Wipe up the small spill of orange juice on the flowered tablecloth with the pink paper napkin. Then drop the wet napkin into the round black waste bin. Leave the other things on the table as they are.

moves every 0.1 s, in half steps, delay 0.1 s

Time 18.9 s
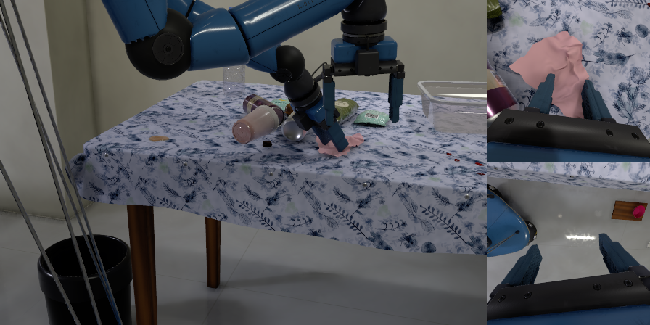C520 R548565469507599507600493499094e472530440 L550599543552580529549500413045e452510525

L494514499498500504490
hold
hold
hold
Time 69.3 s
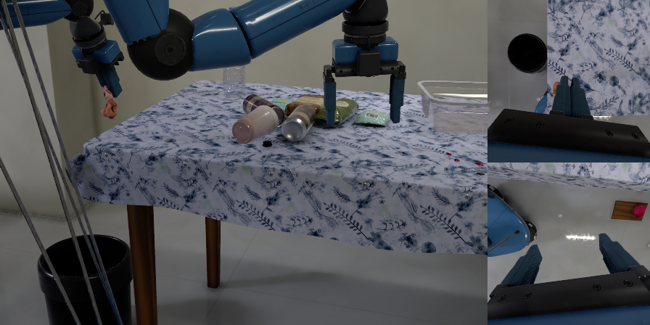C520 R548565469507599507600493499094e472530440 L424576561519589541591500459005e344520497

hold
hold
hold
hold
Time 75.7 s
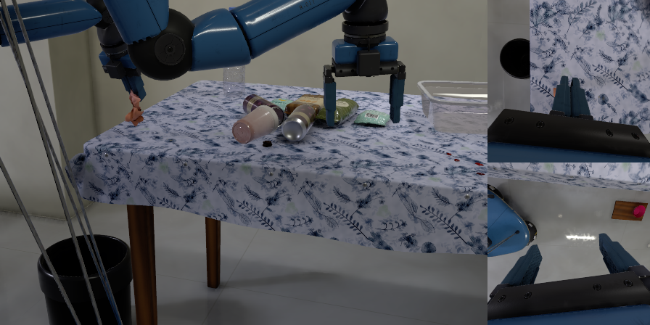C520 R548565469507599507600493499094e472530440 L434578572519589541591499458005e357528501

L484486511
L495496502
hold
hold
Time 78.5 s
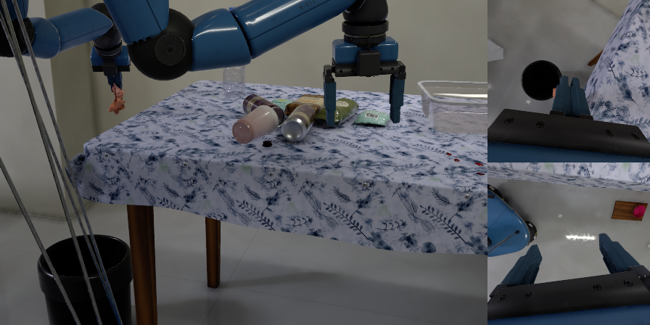C520 R548565469507599507600493499094e472530440 L406590625495585553599500511005e386536517

L434570536502486501500
L437576524500488500500
L442582514497488501500
L449590502497490501500
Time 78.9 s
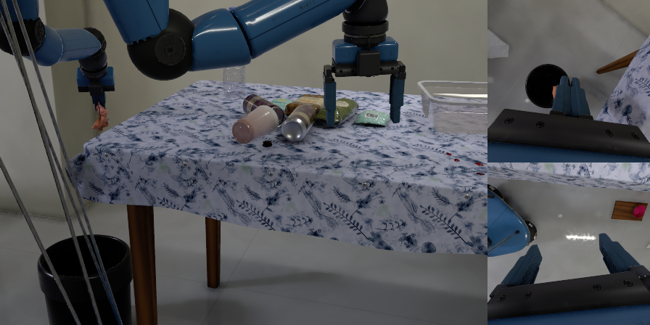C520 R548565469507599507600493499094e472530440 L394605631490585552598500519005e388536522

L457594490496494498500
L462594481496496498500
L466596474494496499500
L466594472494496499500
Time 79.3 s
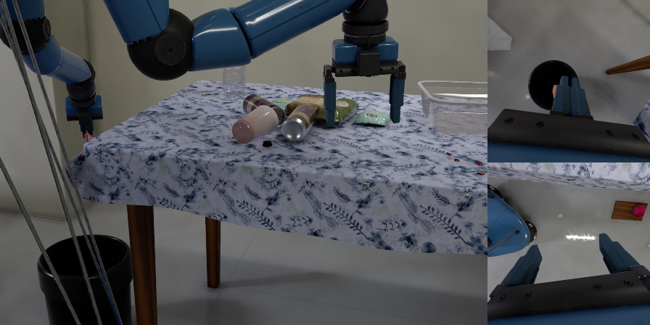C520 R548565469507599507600493499094e472530440 L384625629488586549597500524005e388536529

L467588475494498499500
L471580476494498499500
L478562481
L484544486498498499500
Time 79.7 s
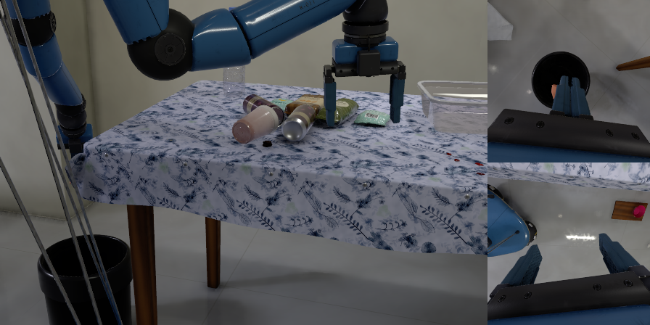C520 R548565470507599507600493499094e472530440 L377646624488589545597500526005e387533544

L492522492
L499506497498500499500
L501500498
hold
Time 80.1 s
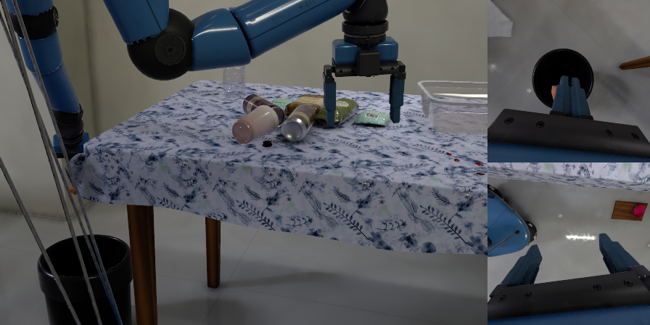C520 R548565469507599507600493499094e472530440 L376648623488589544596500527005e386532549

hold
R500504500 L500504500e500506500
R500516500e498516499 L500516500e500516500
R500528500e498530499 L500528500e500530500
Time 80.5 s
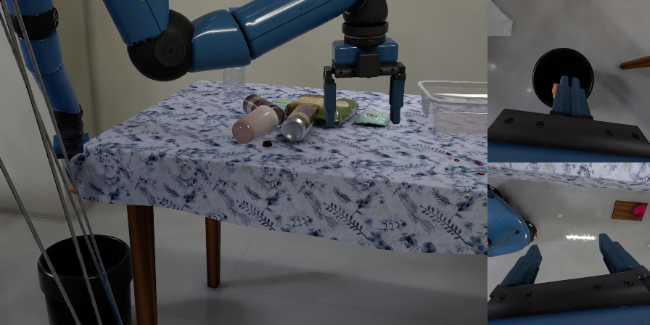C520 R548567469507599507600493499094e472531440 L376650623488589544596500527005e386534549

R500538500e498538499 L500540500e500536504
R500548500e496542498 L500550500e499534522
R500550500e496542498 L499550502e499532528
R500544500e498540499 L499544502e499536513
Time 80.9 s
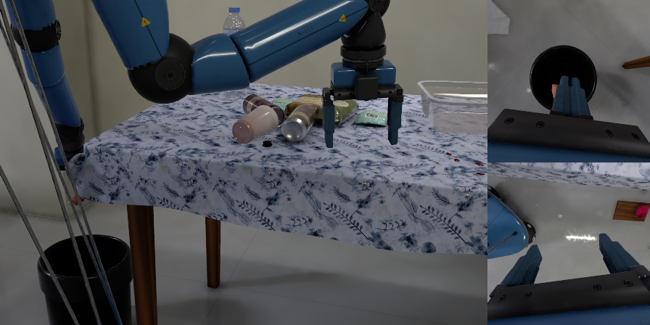C520 R548577469507599507600493499094e472540440 L376660623488589544596500527005e386541553

R500542500e498542499 L500544500e500538509
R500542500e498542499 L500542500e500540504
R500540500e498542499 L500540500e501542498
R500538500e498542499 L501540498e502542496
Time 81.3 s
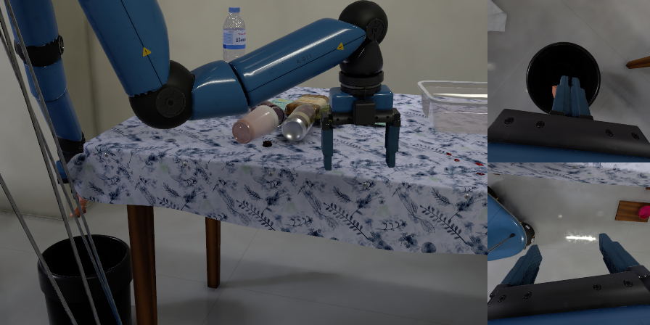C520 R548585469507599507600493499094e472547440 L376669623488589544596500527005e386548554

R500538500e498540499 L500538500e502542496
R500536500e498540499 L500536500e500540496
R500536500e498540499 L500538500e499538502
R500536500e498540499 L500538500e501540498
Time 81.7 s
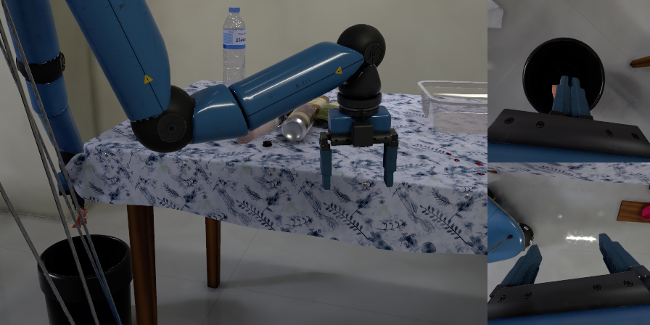C520 R548595469507599507600493499094e472558440 L376679622488589544596500527005e386559553

R500538500e498540499 L499538502e501540498
R500536500e500540500 L500536500e500544489
R500528500e502540501 L500528500e503550469
R500514500e502526501 L500516500e503536473
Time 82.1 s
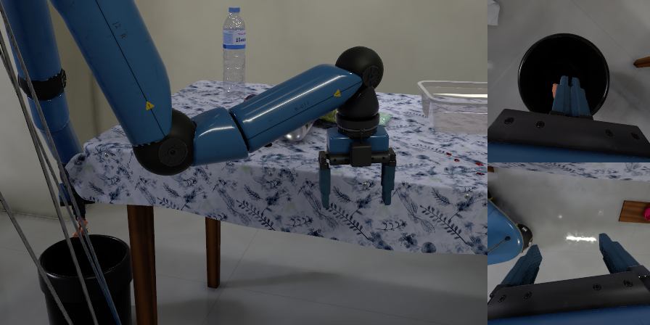C520 R548603469507599507600493499094e472567440 L376686623488589544596500527005e386569550

R500504500 L500504500
hold
hold
hold
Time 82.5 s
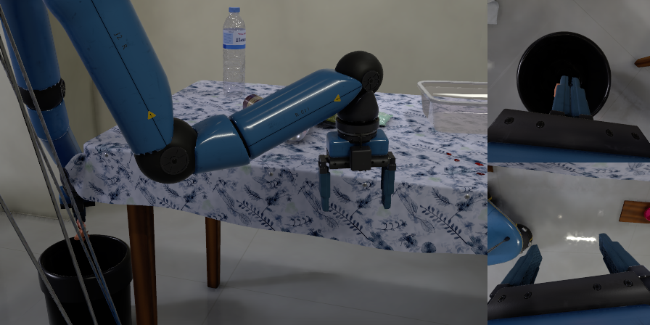C520 R548603469507599507600493499094e472568440 L376687623488589544596500527005e386571549

hold
hold
hold
hold
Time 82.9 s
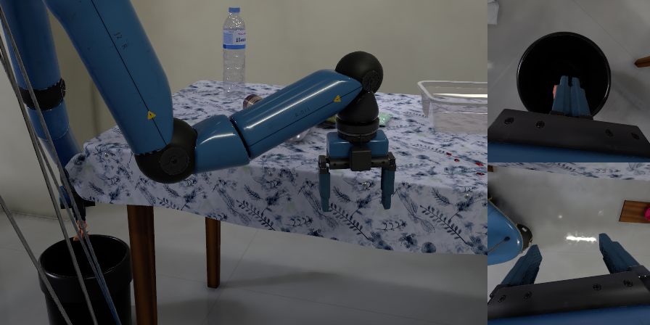C520 R548603469507599507600493499094e472568440 L376687623488589544596500527005e386571549

hold
hold
hold
hold
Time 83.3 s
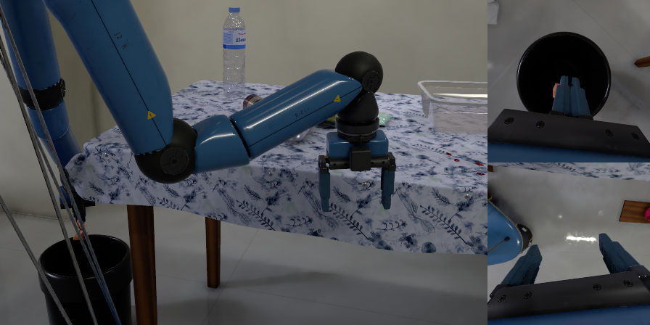C520 R548603469507599507600493499094e472568440 L376687623488589544596500527005e386571549

hold
hold
hold
hold
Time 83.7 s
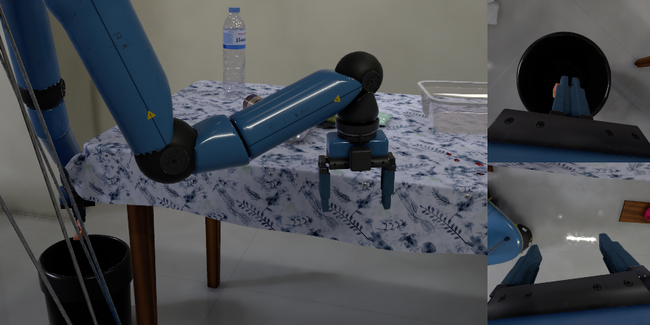C520 R548603469507599507600493499094e472568440 L376687623488589544596500527005e386571549

hold
hold
hold
hold
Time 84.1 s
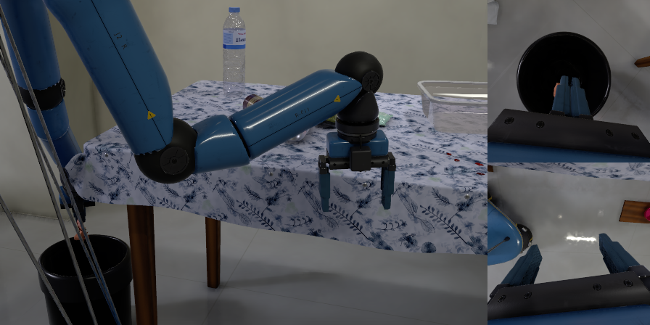C520 R548603469507599507600493499094e472568440 L376687623488589544596500527005e386571549

hold
hold
hold
hold
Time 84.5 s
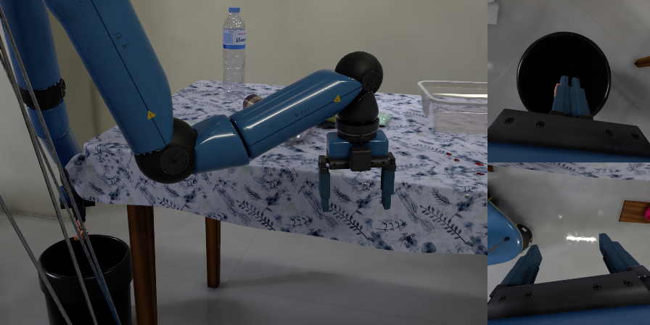C520 R548603469507599507600493499094e472568440 L376687623488589544596500527005e386571549

hold
hold
hold
hold
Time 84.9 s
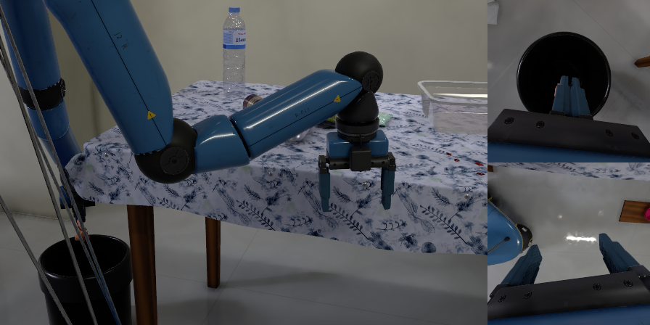C520 R548603469507599507600493499094e472568440 L376687623488589544596500527005e386571549

hold
L500500500500500500540
L500500500500500500540
L500500500500500500540
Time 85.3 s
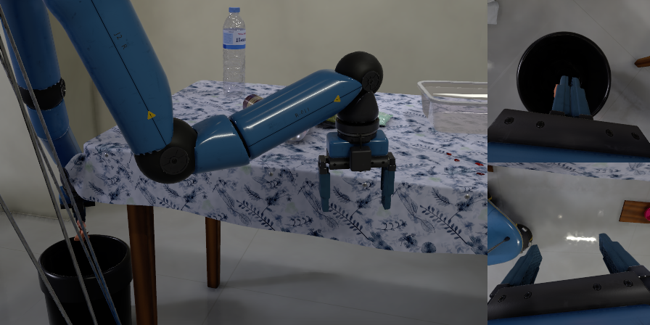C520 R548603469507599507600493499094e472568440 L376687623488589544596500527004e386571549

L500500500500500500540
L500498500500500500540
L500498500500500500540
L501500498500500500540
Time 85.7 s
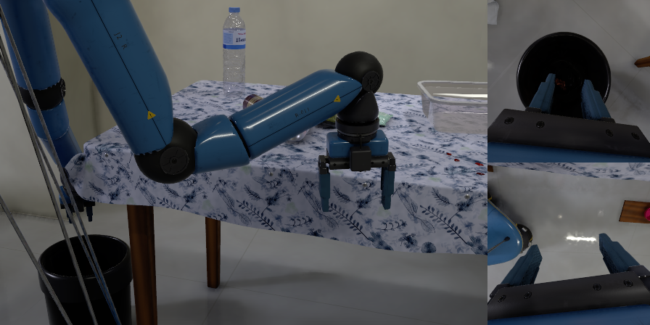C520 R548603469507599507600493499094e472568440 L376687623488589544596500527045e386571549

L500500500500500500540
L500500500500500500540
L500500500500500500538
L500500500
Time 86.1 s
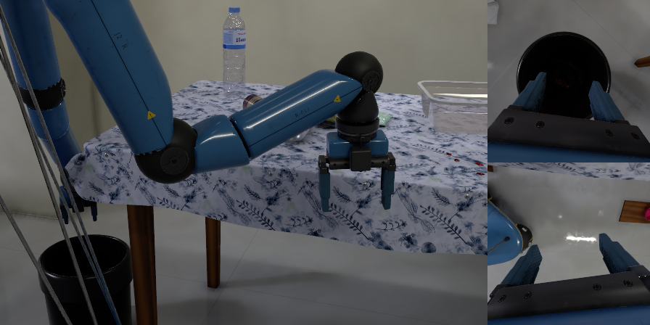C520 R548603469507599507600493499094e472568440 L376687623488589544596500527077e386571549

hold
hold
hold
hold
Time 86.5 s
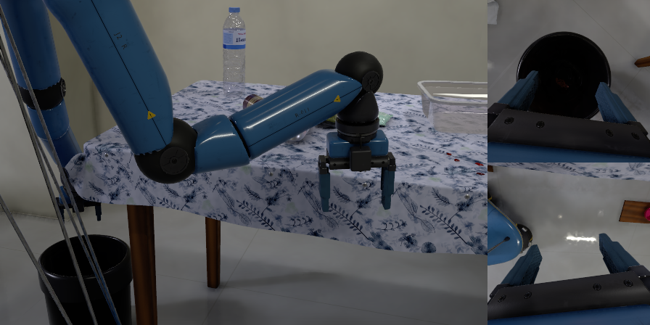C520 R548603469507599507600493499094e472568440 L376687623488589544596500527094e386570549

hold
hold
hold
hold
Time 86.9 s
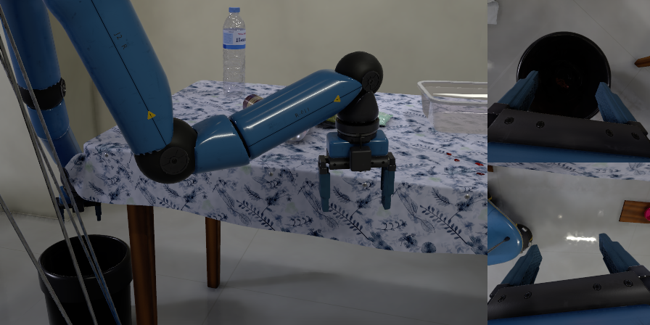C520 R548603469507599507600493499094e472568440 L376687623488589544596500527094e386570549

L498498499
hold
L500498500
L502494501
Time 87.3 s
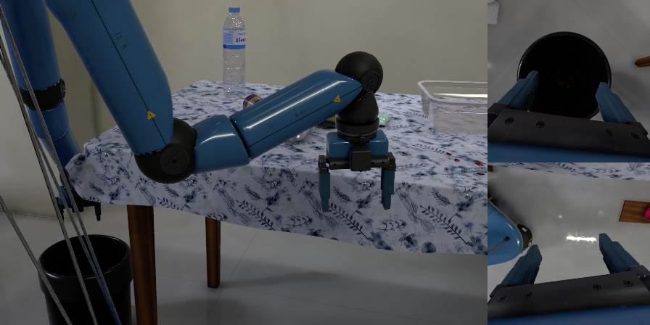C520 R548603469507599507600493499094e472568440 L376687623488589544596500527094e386571548

L500482500
L500466500
L500448500
L500436500
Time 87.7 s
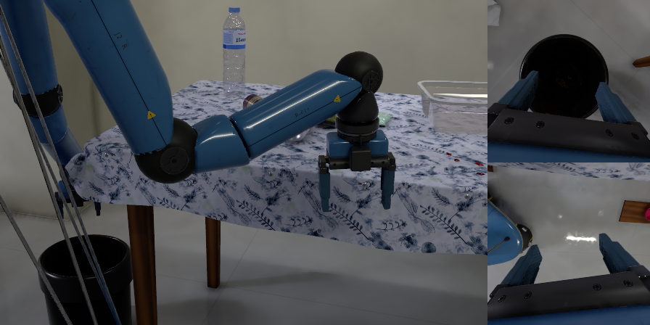C520 R548603469507599507600493499094e472568440 L376679623488589544596500527094e387573538

L500432500
L500438500
L500452500
L500470500
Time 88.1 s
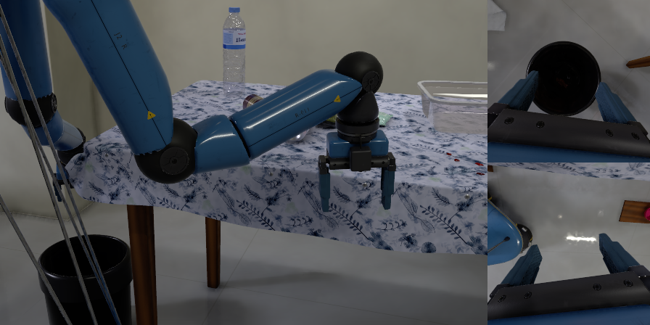C520 R548603469507599507600493499094e472568440 L376666622488589544596500526094e388574527

L499486502
hold
hold
hold
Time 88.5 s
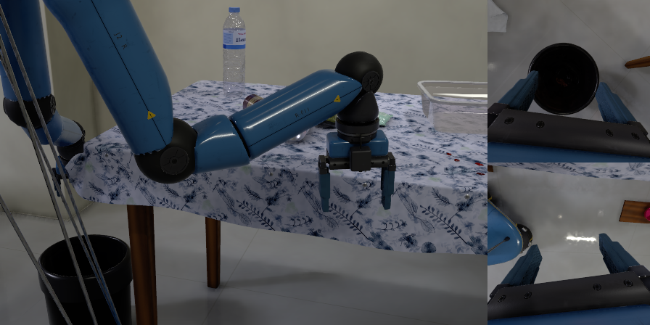C520 R548603469507599507600493499094e472568440 L376664623488589544596500527094e388574526

hold
hold
hold
hold
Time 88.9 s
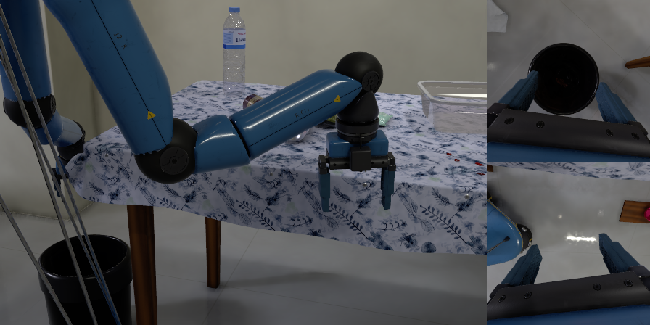C520 R548603469507599507600493499094e472568440 L376664623488589544596500527094e388574526

hold
hold
hold
hold
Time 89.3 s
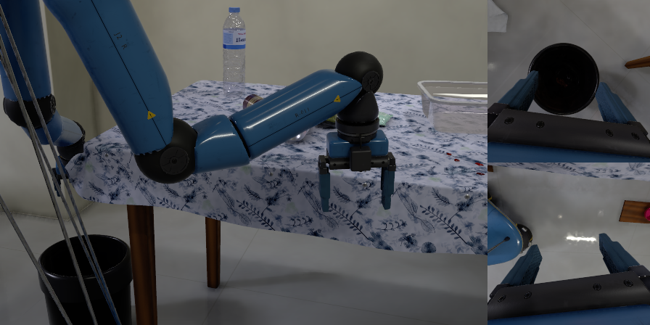C520 R548603469507599507600493499094e472568440 L376664623488589544596500527094e388574526

hold
hold
hold
